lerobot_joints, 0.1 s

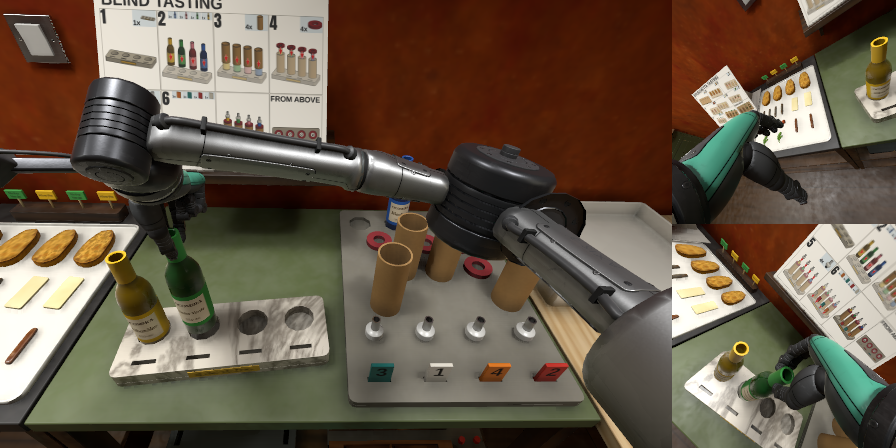R joints 87 17 -75 98 47 -96 78, 516 42 230, -1 2 -100, 100 -8 -1, 17, tips 15 29 124, 24 61 125, 6 61 125, -10 43 56, -22 42 51. L joints 79 99 -66 126 78 -62 32, 431 369 241, 0 0 -100, -100 0 0, 96, tips 15 12 123, 21 -106 124, 4 -106 125, -13 -107 122, -28 -104 102. Torso joints 270. Base. Head -22 33. Camera 126 -32 536, 72 -31 -62, -37 -93 4
{"right_j1.pos": 87.1, "right_j2.pos": 16.9, "right_j3.pos": -75.3, "right_j4.pos": 98.0, "right_j5.pos": 47.2, "right_j6.pos": -95.9, "right_j7.pos": 77.8, "right_grip.pos": 18, "right_thumb_x.pos": 14.9, "right_thumb_y.pos": 29.2, "right_thumb_z.pos": 123.9, "right_index_x.pos": 23.7, "right_index_y.pos": 61.3, "right_index_z.pos": 125.3, "right_middle_x.pos": 5.8, "right_middle_y.pos": 61.4, "right_middle_z.pos": 124.8, "right_ring_x.pos": -10.0, "right_ring_y.pos": 43.1, "right_ring_z.pos": 56.1, "right_little_x.pos": -21.9, "right_little_y.pos": 41.6, "right_little_z.pos": 50.8, "left_j1.pos": 78.8, "left_j2.pos": 98.7, "left_j3.pos": -65.7, "left_j4.pos": 126.3, "left_j5.pos": 77.8, "left_j6.pos": -62.4, "left_j7.pos": 32.3, "left_grip.pos": 100, "left_thumb_x.pos": 15.1, "left_thumb_y.pos": 12.0, "left_thumb_z.pos": 123.1, "left_index_x.pos": 21.1, "left_index_y.pos": -105.7, "left_index_z.pos": 124.2, "left_middle_x.pos": 4.0, "left_middle_y.pos": -106.2, "left_middle_z.pos": 125.3, "left_ring_x.pos": -12.5, "left_ring_y.pos": -106.9, "left_ring_z.pos": 121.5, "left_little_x.pos": -28.1, "left_little_y.pos": -104.4, "left_little_z.pos": 102.2, "t1.pos": 270.1, "forward.pos": 0.0, "left.pos": 0.0, "turn_left.pos": 0.0, "pan.pos": -21.6, "tilt.pos": 33.2}

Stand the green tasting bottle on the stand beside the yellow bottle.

{"right_j1.pos": 87.0, "right_j2.pos": 16.9, "right_j3.pos": -75.4, "right_j4.pos": 97.9, "right_j5.pos": 47.0, "right_j6.pos": -95.8, "right_j7.pos": 77.8, "right_grip.pos": 3, "right_thumb_x.pos": 16.3, "right_thumb_y.pos": 46.6, "right_thumb_z.pos": 118.8, "right_index_x.pos": 21.9, "right_index_y.pos": 51.4, "right_index_z.pos": 122.0, "right_middle_x.pos": 5.7, "right_middle_y.pos": 53.8, "right_middle_z.pos": 121.3, "right_ring_x.pos": -10.1, "right_ring_y.pos": 42.9, "right_ring_z.pos": 56.0, "right_little_x.pos": -21.2, "right_little_y.pos": 40.8, "right_little_z.pos": 51.5, "left_j1.pos": 78.8, "left_j2.pos": 98.8, "left_j3.pos": -65.7, "left_j4.pos": 126.3, "left_j5.pos": 77.8, "left_j6.pos": -62.4, "left_j7.pos": 32.3, "left_grip.pos": 100, "left_thumb_x.pos": 15.0, "left_thumb_y.pos": 12.0, "left_thumb_z.pos": 123.1, "left_index_x.pos": 21.1, "left_index_y.pos": -105.7, "left_index_z.pos": 124.2, "left_middle_x.pos": 4.0, "left_middle_y.pos": -106.2, "left_middle_z.pos": 125.3, "left_ring_x.pos": -12.5, "left_ring_y.pos": -106.9, "left_ring_z.pos": 121.5, "left_little_x.pos": -28.1, "left_little_y.pos": -104.4, "left_little_z.pos": 102.2, "t1.pos": 270.2, "forward.pos": 0.1, "left.pos": 0.0, "turn_left.pos": 0.0, "pan.pos": -21.4, "tilt.pos": 33.1}
